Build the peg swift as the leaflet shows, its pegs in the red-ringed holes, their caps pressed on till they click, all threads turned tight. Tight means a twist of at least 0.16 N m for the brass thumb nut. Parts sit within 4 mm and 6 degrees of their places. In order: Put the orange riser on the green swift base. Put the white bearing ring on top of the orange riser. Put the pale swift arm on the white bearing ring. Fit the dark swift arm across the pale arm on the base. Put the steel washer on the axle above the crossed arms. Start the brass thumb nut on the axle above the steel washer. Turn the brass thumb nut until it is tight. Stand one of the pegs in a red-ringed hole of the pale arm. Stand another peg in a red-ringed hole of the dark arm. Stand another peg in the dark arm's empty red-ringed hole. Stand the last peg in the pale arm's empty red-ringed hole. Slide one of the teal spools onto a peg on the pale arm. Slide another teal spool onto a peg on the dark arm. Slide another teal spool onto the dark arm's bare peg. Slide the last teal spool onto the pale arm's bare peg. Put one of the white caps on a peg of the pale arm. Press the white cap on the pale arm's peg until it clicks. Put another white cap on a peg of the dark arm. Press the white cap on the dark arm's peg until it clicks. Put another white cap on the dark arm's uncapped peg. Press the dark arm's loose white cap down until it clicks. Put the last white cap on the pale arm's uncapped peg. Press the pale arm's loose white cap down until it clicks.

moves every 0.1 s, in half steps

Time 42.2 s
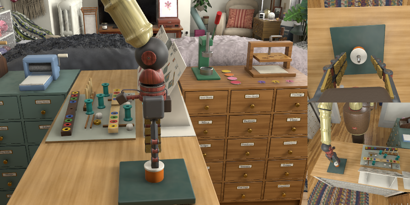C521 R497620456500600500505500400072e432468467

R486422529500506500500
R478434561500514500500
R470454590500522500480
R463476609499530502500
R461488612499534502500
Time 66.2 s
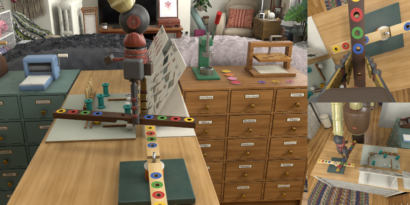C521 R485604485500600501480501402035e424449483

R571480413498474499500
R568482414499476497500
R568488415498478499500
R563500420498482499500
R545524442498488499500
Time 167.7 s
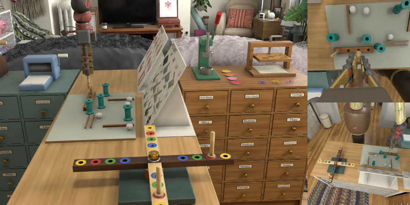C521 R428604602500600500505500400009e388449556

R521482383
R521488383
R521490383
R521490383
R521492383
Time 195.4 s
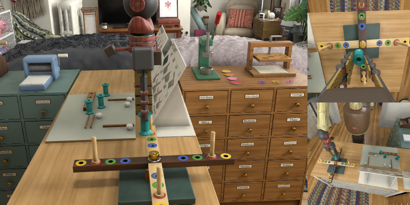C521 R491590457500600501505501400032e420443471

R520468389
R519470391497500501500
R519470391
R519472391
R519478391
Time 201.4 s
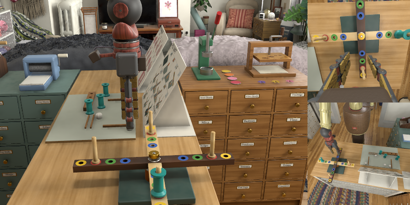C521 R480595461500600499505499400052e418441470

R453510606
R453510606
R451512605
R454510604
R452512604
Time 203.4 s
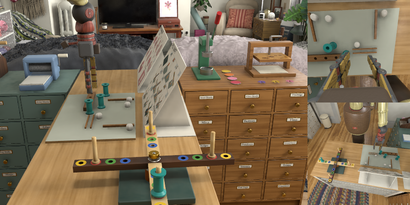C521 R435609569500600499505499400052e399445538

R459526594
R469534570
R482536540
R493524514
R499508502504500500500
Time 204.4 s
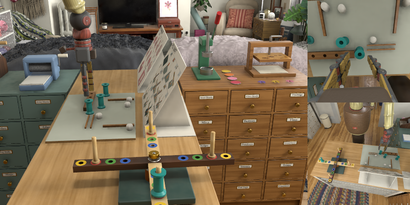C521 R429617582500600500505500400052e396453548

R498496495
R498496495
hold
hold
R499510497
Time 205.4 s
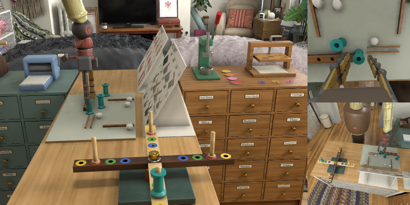C521 R430626581499600500505500400052e399460550

R497508496
R497500496
hold
hold
hold
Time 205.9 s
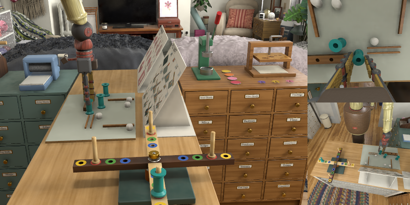C521 R430627581500600500505500400033e399461551

hold
R498496499500500500493
R498496499500500500504
hold
hold
R497470496
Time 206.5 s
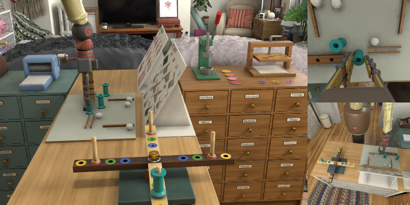C521 R430627581500600500505500400033e399461551

R497440496
R499408497
R499394493
R514398482
R531414464
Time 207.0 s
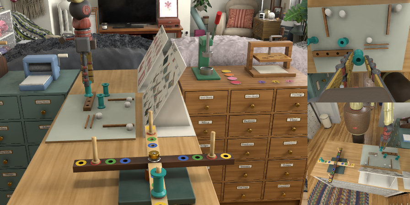C521 R431605579500600500506500400033e394445544

R553436439
R567450422
R574466412
R575472410
R575480410
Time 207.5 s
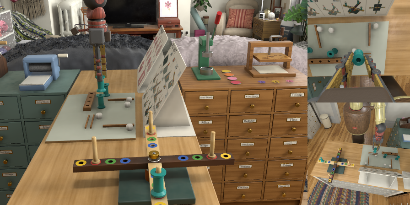C521 R447596561499600501505501400033e400437529

R575482410
R575484410
R577484409
R576484408
R577482409499500497500
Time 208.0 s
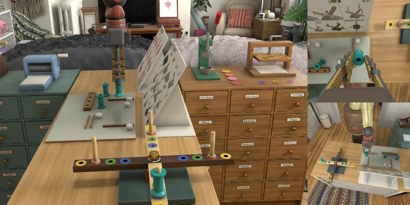C521 R467592539499600501505501400033e409437515

R576482411
R575484410
R575484410
R577482409
R576484408
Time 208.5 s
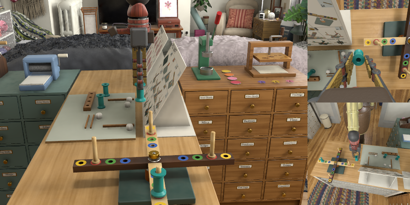C521 R486589517499600501505501400033e417440502

R575484410
R575482410
R575482410
R575482410
R575484410
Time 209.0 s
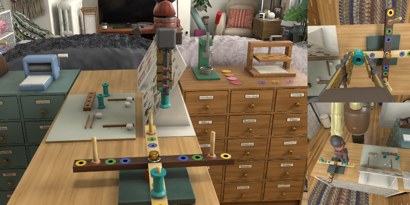C521 R508585492499600501505501400033e425447489

R575482410
R575484410
R575482410
R575486410
R574492412
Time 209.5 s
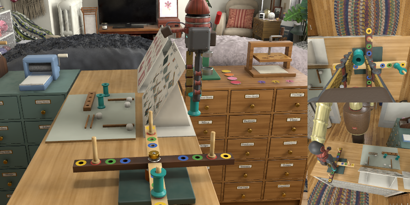C521 R528582469499600501505501400033e434460477

R568502418
R549516439
R527526464
R508520488
R500504500
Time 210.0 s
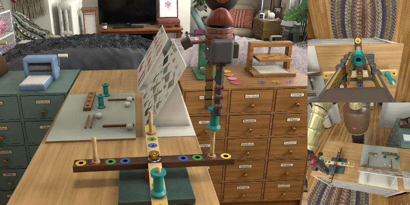C521 R538587458500600501505501400033e440476470

R496494504498500499500
hold
hold
R496506500
R493514501
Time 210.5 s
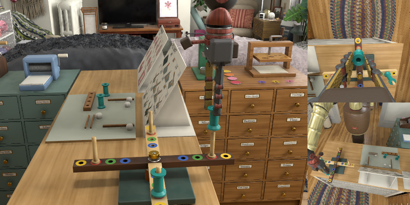C521 R537588458500600500505500400033e440476471

R493518501
R495516502
R496518503
R496526503
R497540501
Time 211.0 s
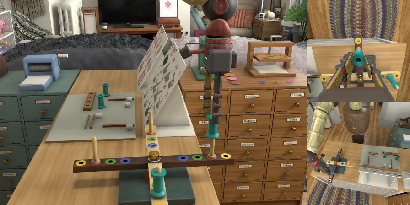C521 R537594458499600500505500400033e441480471

R496552500
R496556498
R496554500
R497538501
R495522502
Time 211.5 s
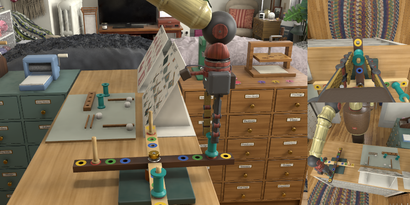C521 R537608458499600500505500400033e442490470

R496506500
hold
hold
hold
hold
R497496501500500500515
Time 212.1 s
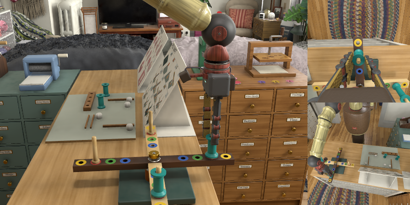C521 R537608458500600500505500400033e442491470

hold
hold
hold
hold
hold
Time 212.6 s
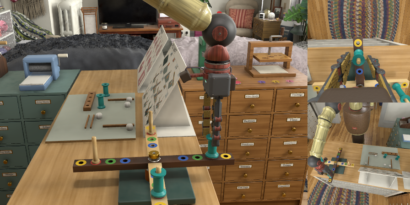C521 R537608458499600500505500400048e442492470

hold
hold
R495472502
R494446504
R487424513
R474428529500500500504
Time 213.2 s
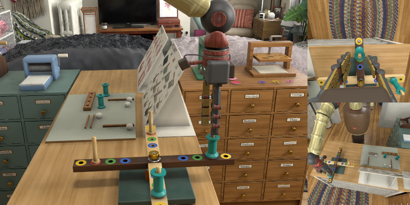C521 R536600459500600500505500400048e441483471

R457446554
R443466577
R433486592
R433496596
R430506594
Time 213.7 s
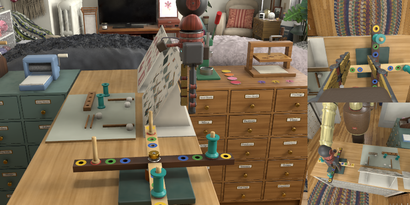C521 R521593480500600500505500400052e435463481

R431510593
R431510593
R431510593
R431510593
R432512591
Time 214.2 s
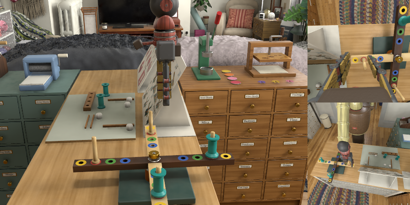C521 R506596502500600499505499400052e428454494

R432512591
R432512591
R432510591
R432510591
R432510591
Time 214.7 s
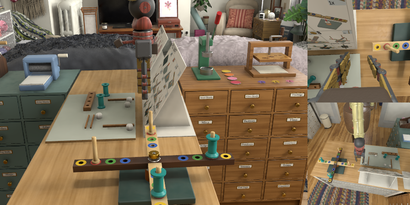C521 R490600526500600499505499400052e422450508

R431512593
R432510591
R432512591
R433510592
R432510591
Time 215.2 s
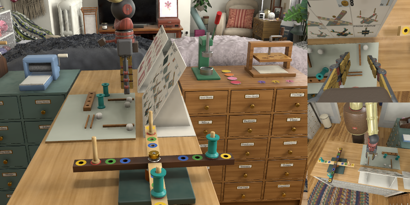C521 R471604552500600499505499400052e415450523

R432510591
R432510591
R433510592
R433510592
R433510592
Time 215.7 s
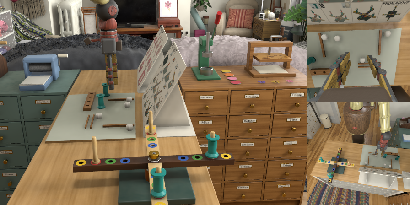C521 R454608576500600499505499400052e406451538

R432512591
R432520589
R438528583
R453534561
R471536535
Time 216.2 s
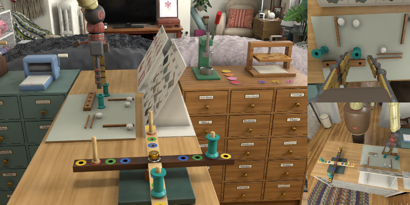C521 R440615596500600499505499400052e398457552

R487524512
Re511510510
R499496497503500499500
hold
hold
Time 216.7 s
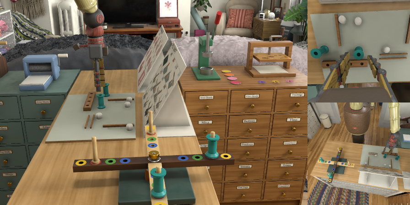C521 R439618597500600500505500400052e398460554

R499508497
R500524496
R500536496
R501534498500500500474
R496528498
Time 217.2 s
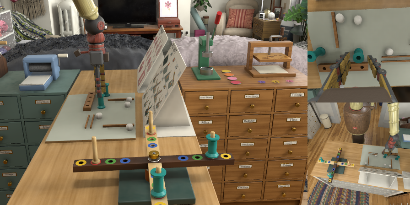C521 R440625597500600499505500400052e400465555

R496518498
R496508498
hold
hold
hold
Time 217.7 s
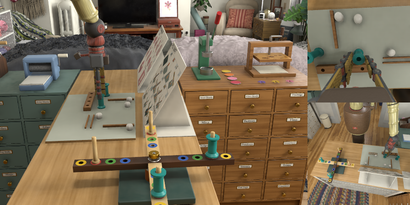C521 R440627597500600500505500400035e401468556

hold
hold
hold
R499472488
R502448474
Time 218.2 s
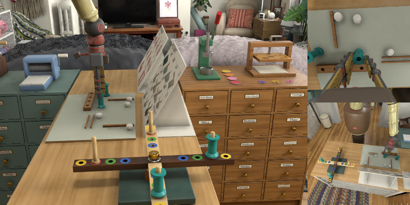C521 R440625596500600500505500400034e400467556

R506430445
R506432413
R510440395
R513450390
R513462386
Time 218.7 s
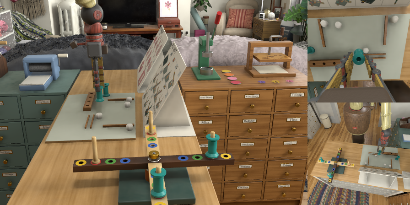C521 R442611576500600501505501400034e401450542

R513466386
R512468383
R513468381
R513468381
R513470381
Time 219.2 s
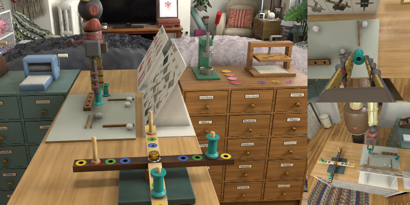C521 R446603544500600501505501400034e404439524

R513470381
R512468383
R512468383
R513468381
R515468382
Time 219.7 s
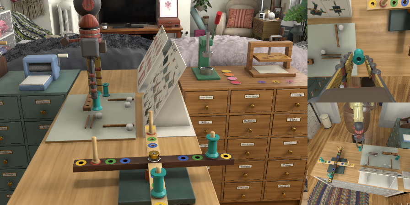C521 R449596518500600501505501400034e404432505

R515468382
R513468381
R513468381
R513468381
R515468382
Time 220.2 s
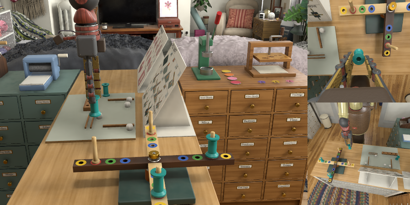C521 R453588486500600501505501400034e402426486

R515468382
R515470382
R515476382
R514488388
R508508417
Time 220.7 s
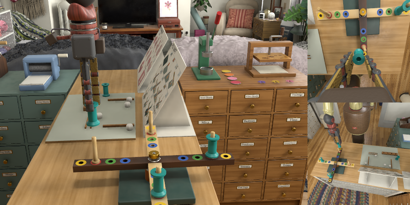C521 R456583457500600501505501400034e401424470

R506522449
R502518479
hold
hold
hold
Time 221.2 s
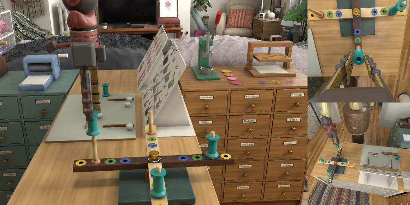C521 R457586453500600500505500400034e403427466

hold
hold
R499506502
R496512503
R496518503
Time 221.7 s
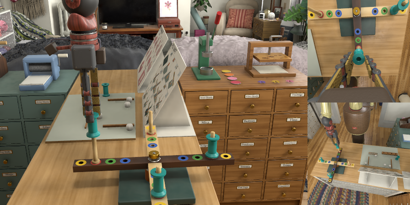C521 R457588453500600500505500400034e404428466

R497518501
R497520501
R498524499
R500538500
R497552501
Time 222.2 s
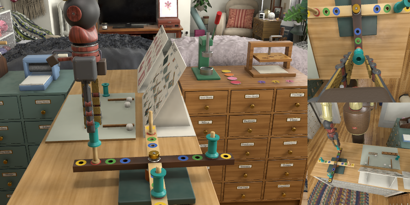C521 R457597453499600500505500400034e407433466

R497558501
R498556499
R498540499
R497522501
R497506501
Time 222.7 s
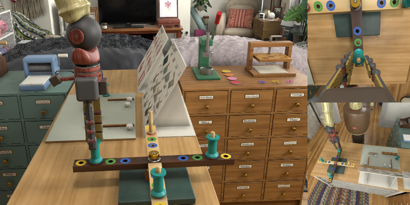C521 R457608453500600500505500400032e413442464

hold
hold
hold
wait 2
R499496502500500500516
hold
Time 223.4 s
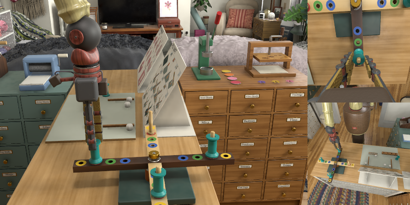C521 R457608453500600500505500400032e414443464

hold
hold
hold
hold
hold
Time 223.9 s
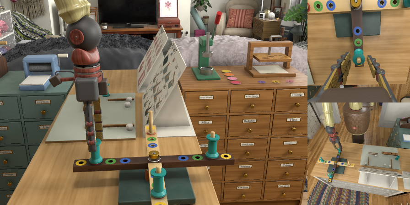C521 R457608453500600500505500400048e414443464

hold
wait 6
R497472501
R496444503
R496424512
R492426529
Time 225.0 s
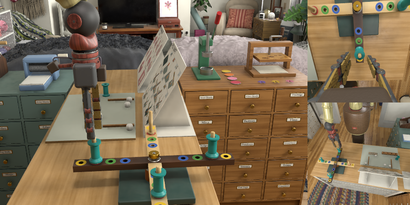C521 R456599454500600500505500400048e409436466

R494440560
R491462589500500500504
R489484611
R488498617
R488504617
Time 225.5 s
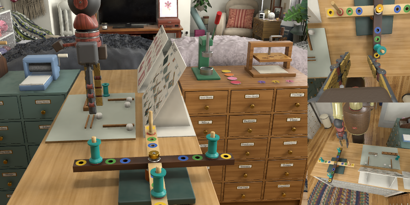C521 R455591479500600499505499400052e405429480

R486510616502500501500
R486512616
R487512614
R487512614
R487512614
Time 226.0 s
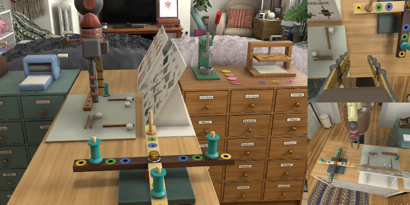C521 R452595508500600499505499400052e405431498

R487512614
R487512614
R489512615
R489512615
R490512614
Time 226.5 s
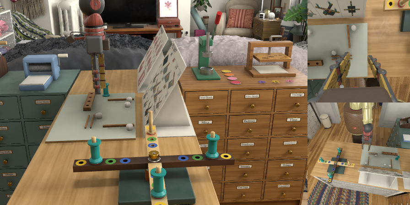C521 R449598538500600499505499400052e404435516

R488512613
R487512614
R487512614
R487512614
R489512615
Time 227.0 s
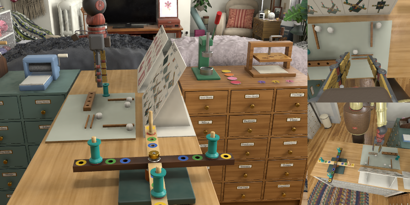C521 R446602567500600499505499400052e401442533

R487512614
R488510613
R488510613
R488510613
R488510613
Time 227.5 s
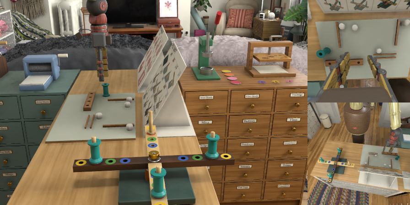C521 R444606596500600499505499400052e398452549

R488510613
R488510613
R488512613
R487518610
R489526602
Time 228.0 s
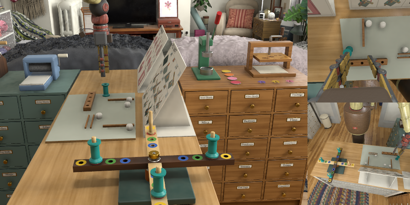C521 R441611625500600499505499400052e394466564

R492536574
R494538542
R495524513
R497504501
hold
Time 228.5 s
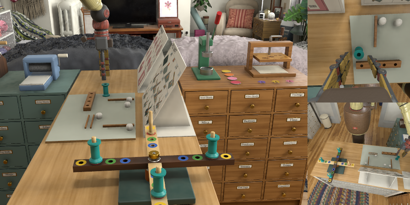C521 R440617634500600499505499400052e393477570

hold
hold
hold
hold
R500496496
